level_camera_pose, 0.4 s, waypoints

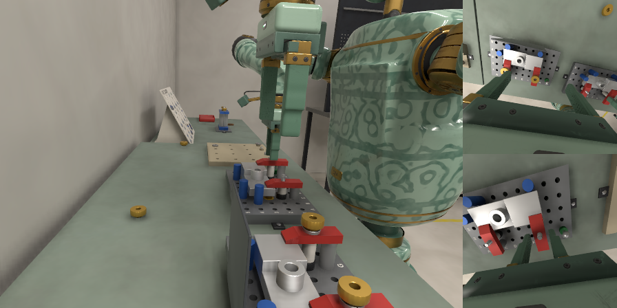R 118 188 742, 0 100 1, -10 -1 99, 35. L 60 45 367, 1 100 1, -9 -1 100, 110. Base. Camera 269, 1 25 97, 100 -6 0
R530547436500600501490499599035 L515511342501600501491499600110 B500500500

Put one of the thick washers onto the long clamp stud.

R522538449500600501490500599041
